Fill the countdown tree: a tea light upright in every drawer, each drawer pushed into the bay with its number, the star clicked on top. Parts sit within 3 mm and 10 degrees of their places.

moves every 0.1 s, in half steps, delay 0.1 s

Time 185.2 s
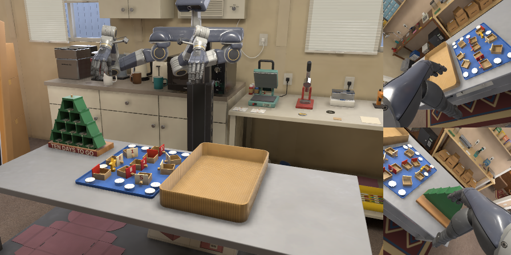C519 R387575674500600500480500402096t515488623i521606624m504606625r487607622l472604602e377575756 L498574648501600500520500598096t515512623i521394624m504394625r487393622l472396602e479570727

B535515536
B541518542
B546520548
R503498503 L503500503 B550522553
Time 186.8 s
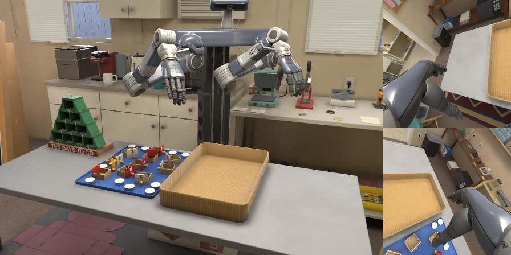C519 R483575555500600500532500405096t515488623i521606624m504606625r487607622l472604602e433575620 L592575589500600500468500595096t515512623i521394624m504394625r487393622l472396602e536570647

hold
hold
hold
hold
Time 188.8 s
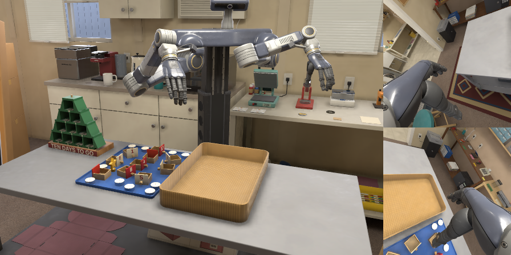C519 R483575555500600500532500405096t515488623i521606624m504606625r487607622l472604602e433575620 L633575616500600500468500595096t515512623i521394624m504394625r487393622l472396602e556545628

L588502554e607464466
L588502552e614466477
L588502552e614468487
L586502552e615474497
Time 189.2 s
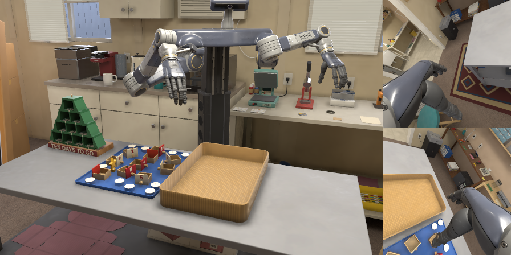C519 R483575555500600500532500405096t515488623i521606624m504606625r487607622l472604602e433575620 L653575628500600500468500595096t515512623i521394624m504394625r487393622l472396602e579536620

L584502553e611480504
L579502548e601482513
L571504542e587488517
L559502534e573492518
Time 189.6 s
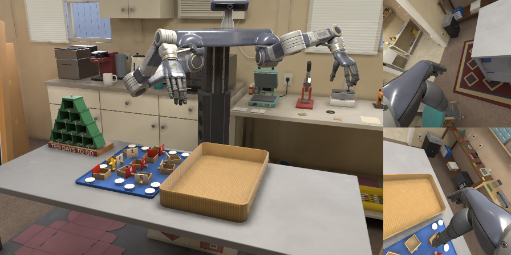C519 R483575555500600500532500405096t515488623i521606624m504606625r487607622l472604602e433575620 L670575640500600500468500595096t515512623i521394624m504394625r487393622l472396602e604531621

L546500527e556494516
L526502514
hold
hold
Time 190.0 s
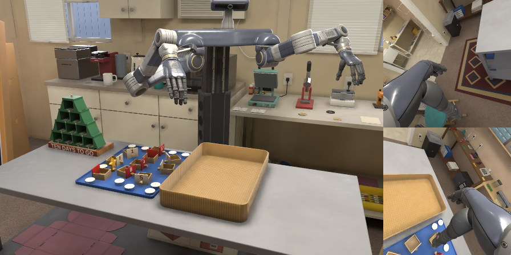C519 R483574555500600500532500405096t515488623i521606624m504606625r487607622l472604602e433575620 L679575645500600500468500595096t515512623i521394624m504394625r487393622l472396602e616530624

L499502498
hold
hold
L503504497
hold
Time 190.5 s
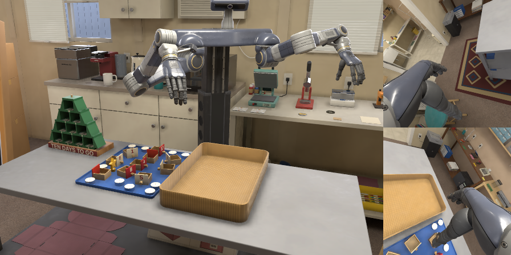C519 R483575555500600500532500405096t515488623i521606624m504606625r487607622l472604602e433575620 L678575645500600500468500595096t515512623i521394624m504394625r487393622l472396602e616530624

L503504497
hold
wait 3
Ri501500500r500492501l500499501
Ri502500500m501500500r500462496l502480507
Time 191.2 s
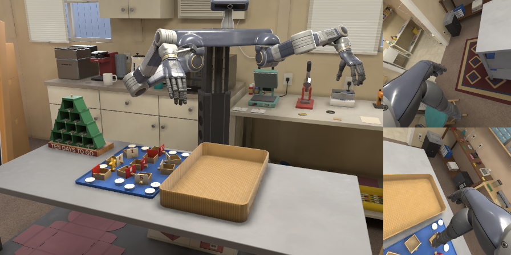C519 R483575555500600500532500405096t515488623i521606624m504606625r487607622l472604602e433575620 L679575645500600500468500595096t515512623i521394624m504394625r487393622l472396602e616530624

Ri502500500m502500500r502437471l505448498
Rm502500500r502446450l507437471
Rr502473451l505458452
Rr501495472l502487461
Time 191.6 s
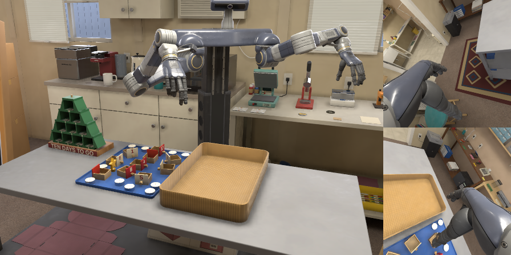C519 R483575555500600500532500405096t515488623i523606624m506606625r489541584l478543589e433575620 L679575645500600500468500595096t515512623i521394624m504394625r487393622l472396602e616530624

Rl500500482
hold
Rr500500499l501500498
R494496493498502501500
